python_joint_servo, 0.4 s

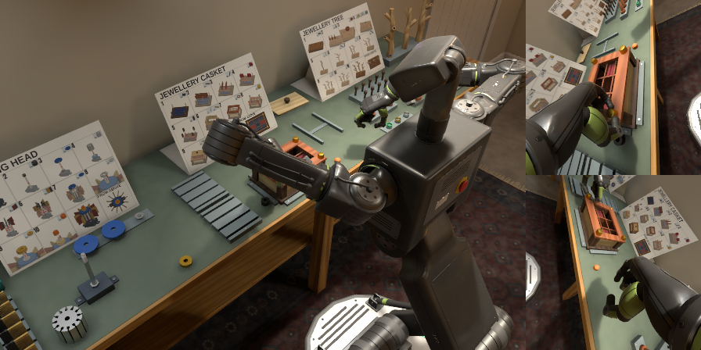R joints 92 89 -100 126 94 -46 -16, 371 -287 127, 2 0 -100, 66 75 1, 16, tips 17 25 107, 17 69 108, 7 43 74, -10 40 66, -22 39 60. L joints 117 34 -142 120 60 -16 46, 414 86 82, 0 1 -100, -53 85 1, 7, tips 18 -31 107, 18 -62 108, 6 -44 64, -10 -41 57, -21 -41 51. Torso joints 398. Base. Camera -391 886 1125, 56 -50 -67, -67 -74 -1
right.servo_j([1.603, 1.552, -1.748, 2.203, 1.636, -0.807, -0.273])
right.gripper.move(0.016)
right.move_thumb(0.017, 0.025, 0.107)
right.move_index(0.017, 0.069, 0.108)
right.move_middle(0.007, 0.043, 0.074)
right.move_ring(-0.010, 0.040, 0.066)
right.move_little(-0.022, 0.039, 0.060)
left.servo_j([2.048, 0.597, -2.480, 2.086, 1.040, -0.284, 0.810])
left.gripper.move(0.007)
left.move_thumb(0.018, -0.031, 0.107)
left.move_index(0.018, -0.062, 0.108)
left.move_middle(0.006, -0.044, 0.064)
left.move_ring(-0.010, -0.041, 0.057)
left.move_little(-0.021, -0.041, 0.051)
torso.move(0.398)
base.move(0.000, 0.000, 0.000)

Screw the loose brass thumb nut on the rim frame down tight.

right.servo_j([1.603, 1.551, -1.748, 2.203, 1.634, -0.808, -0.270])
right.move_ring(-0.010, 0.040, 0.065)
right.move_little(-0.021, 0.039, 0.060)
left.servo_j([2.062, 0.574, -2.509, 2.016, 1.681, -0.198, 0.039])
left.gripper.move(0.000)
left.move_thumb(0.018, -0.039, 0.103)
left.move_index(0.019, -0.053, 0.104)
left.move_middle(0.006, -0.044, 0.063)
left.move_ring(-0.010, -0.043, 0.056)
